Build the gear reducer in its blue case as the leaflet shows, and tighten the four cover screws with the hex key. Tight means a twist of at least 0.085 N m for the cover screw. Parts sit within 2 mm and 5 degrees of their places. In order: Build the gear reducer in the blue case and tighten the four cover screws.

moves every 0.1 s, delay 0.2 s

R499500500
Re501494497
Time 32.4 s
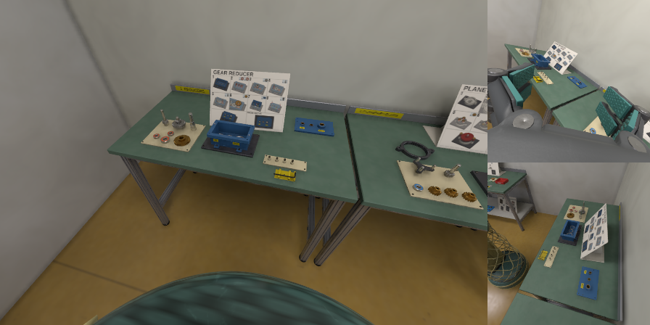C546 R645587309451510586586492550112e648637155

Re503485492
R500499500e505480489
Re505479489
R499499500e504480489
Re504479490
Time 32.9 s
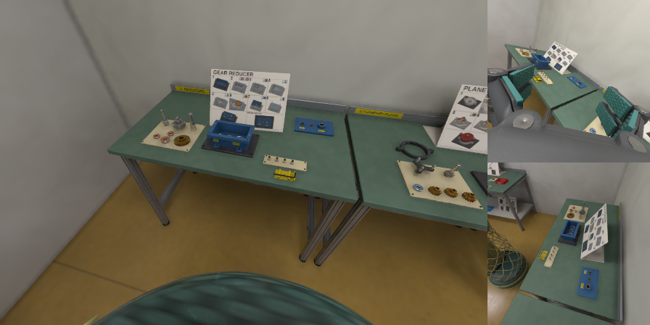C546 R645587309451510586586493550112e649632153

Re504479491
Re503482493
hold
hold
hold
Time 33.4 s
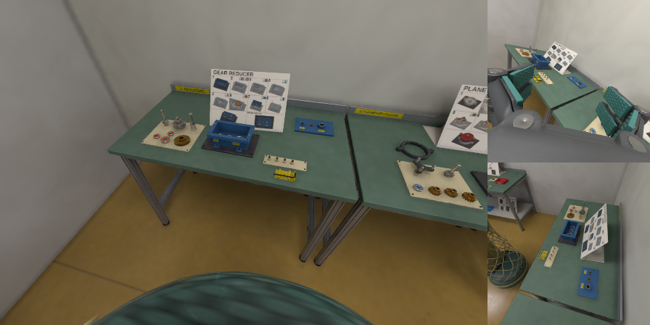C546 R645587309450510586586493550112e651621148

hold
B500500504
B500500510
B501500519
B501500527
R499500502 B501500535
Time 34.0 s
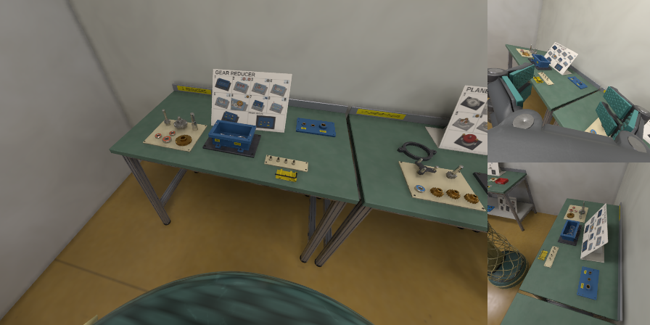C546 R645587309451510586586493550112e651621148

B502500542
B502500549
R499500502 B502500556
B503500562
B503500568
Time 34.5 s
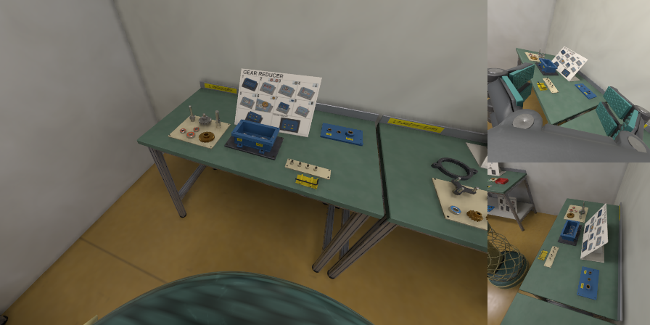C546 R645587310450510586586493550112e651621148

B503500573
R498499501 B503500577
B503500579
B504500581
B504500583
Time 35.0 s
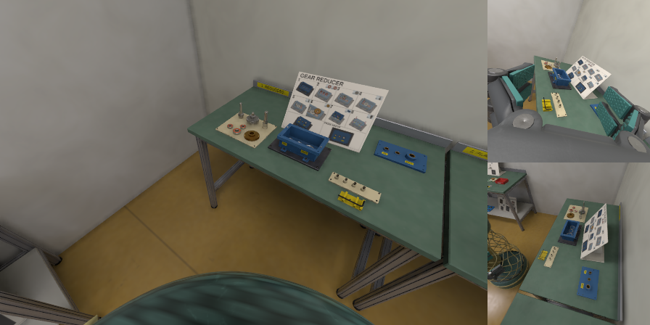C546 R645587310450510586586493550112e651620148

B503500585
B503500584
B504500582
B504500581
R499500501 B503500578
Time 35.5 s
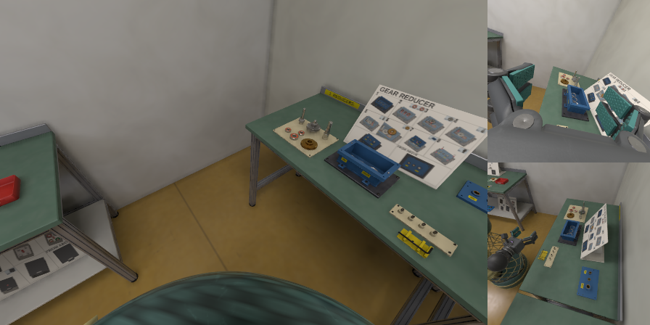C546 R645587310450510586586493550112e651620148

B503500576
B503500571
B503500565
B503500560
R500499499 B503500554
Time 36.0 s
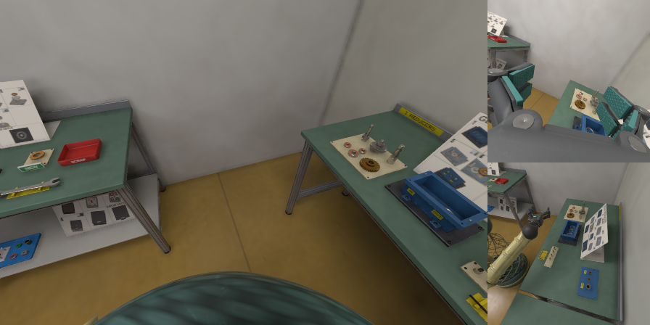C546 R645587310450510586586493550112e652620148

B502500547
R500500499 B502500539
B501500532
B501500525
R499499499 B501500516
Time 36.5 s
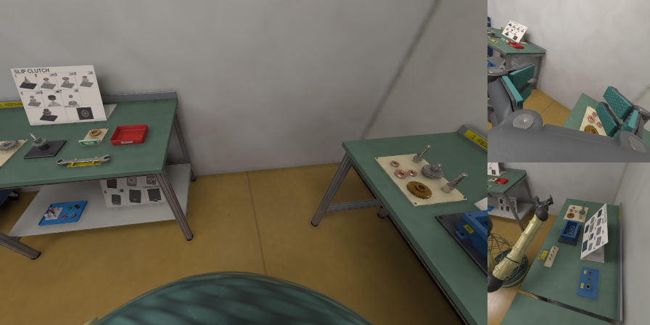C546 R645587310450510586586493550112e652620148

R500499498 B501500508
B504500502
B512500500
B523500500
B534500501
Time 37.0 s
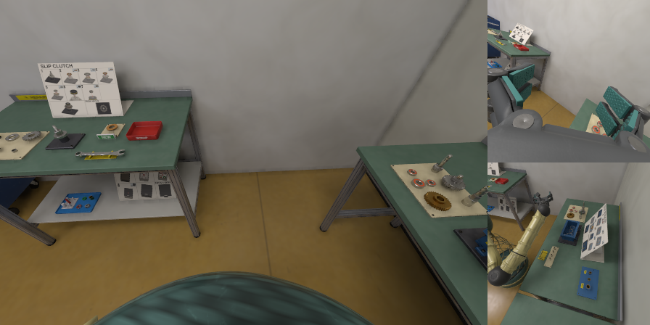C546 R645587309451510586586493550112e651621148

B544500501
B553500502
B559500502
B564500502
R499500501 B567500502
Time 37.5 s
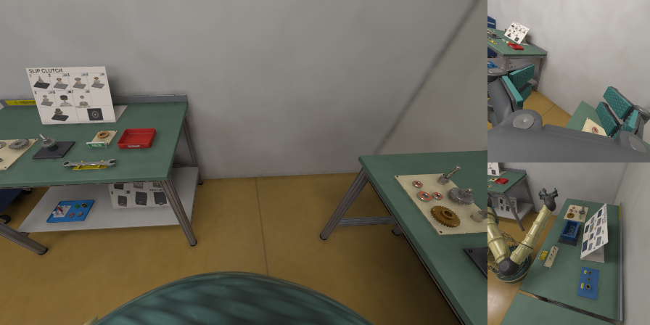C546 R645587309451510586586492550112e651621148

B567500501
B566500501
B562500502
B555500502
B548500501
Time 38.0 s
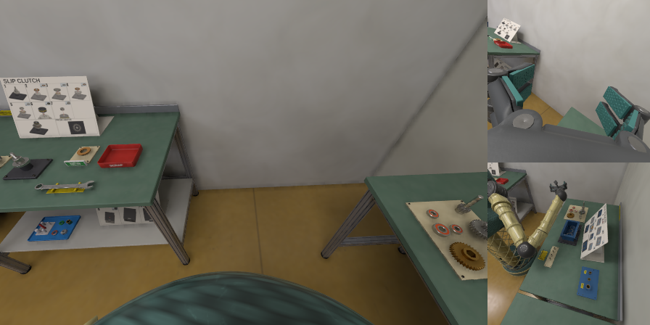C546 R645587309450510586586493550112e651621147

B539500501
B529500501
B518500501
B507500499
B501500494
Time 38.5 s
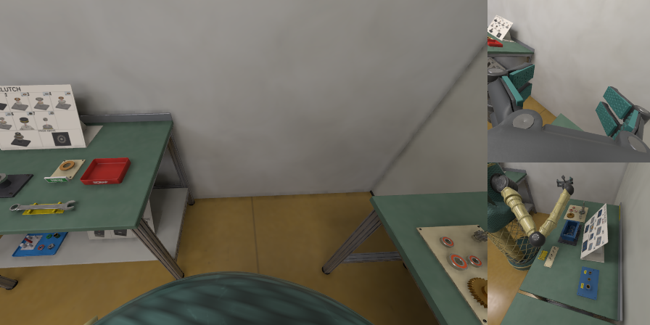C546 R645587309450510586586493550112e651621147

B501500485
B502500476
R500500500 B503500469
B504500462
B505500454
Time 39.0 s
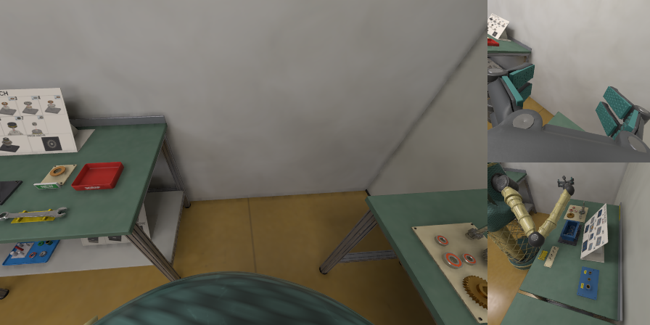C546 R645587309451510586586493550112e651621147

R500500500 B505500446
B506500440
R500499499 B508499435
R499499499 B508499430
R499500500 B508499426
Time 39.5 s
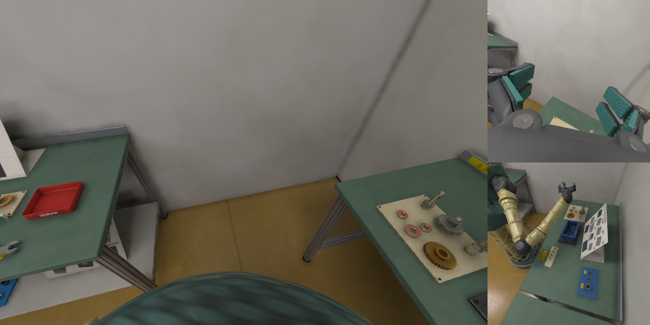C546 R645587309451510586586493550112e651621147

B509499422
B509499420
B509499418
B510499416
B510499417
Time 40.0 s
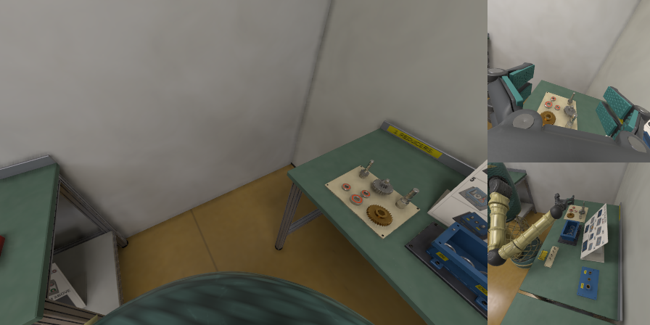C546 R646587309450510586586493550112e651621147

B510499418
B509499420
B508499422
B508499426
B508499430
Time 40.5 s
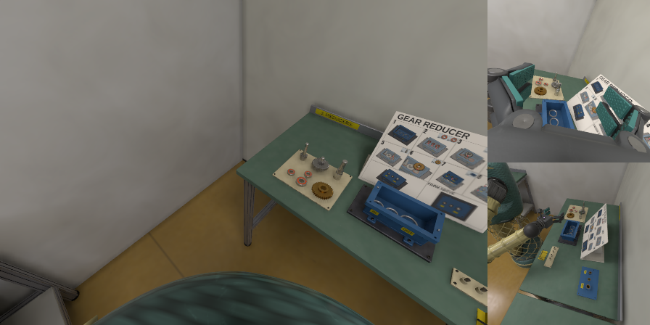C546 R646587309450510586586493550112e651621147

B508499435
B507499441
B506499448
B505499455
B504499462
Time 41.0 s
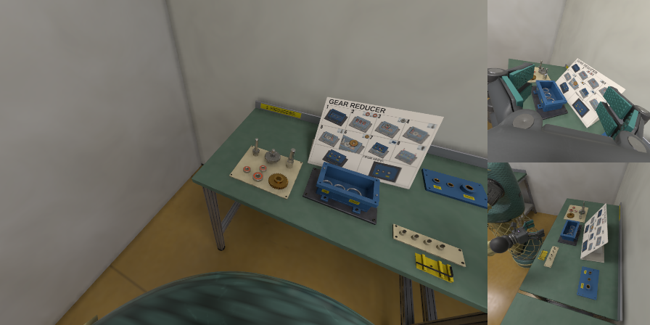C546 R646587309450510586586493550112e651621147

R498500502 B503499470
B502499478
B501500486
R499499501
hold
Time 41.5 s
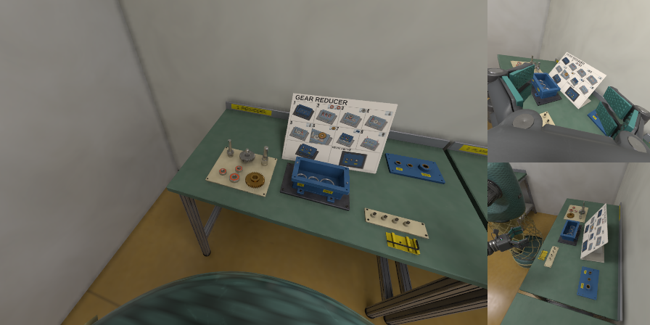C546 R645587309450510586586493550112e651621147

hold
hold
R497500501500500499460
R487504506498500496460
R475509513497499492460
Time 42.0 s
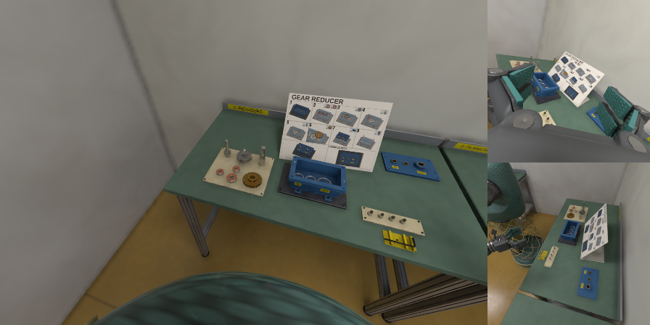C546 R645587309451510586586492550112e651621147

R464513519496499489463
R457516521494498487500e522463510
R454516522494498485500e526456518
R453516522494498485500e528455526
R454516522494497486500e529457534
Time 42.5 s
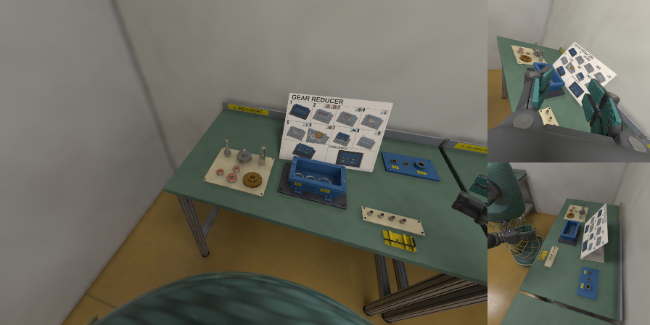C546 R628594318452525584582481553064e658610151

R454517523494496486500
R455516523494496486500
R454516523493496486500
R459515522493496487500
R474509514496497492500
